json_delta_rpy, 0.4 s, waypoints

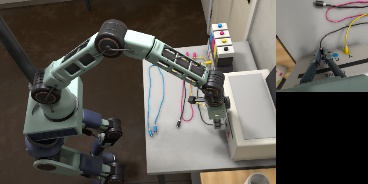R 656 -139 859, 15 0 -99, 8 100 1, 11. Camera 413 -670 1902, -5 58 -82, 99 -9 -12

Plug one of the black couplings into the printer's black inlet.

{"arm": {"position": {"x": 10.4, "y": -1.7, "z": 3.4}, "rotation": {"roll": -0.4, "pitch": -1.7, "yaw": 0.4}, "grip": 0.00}}
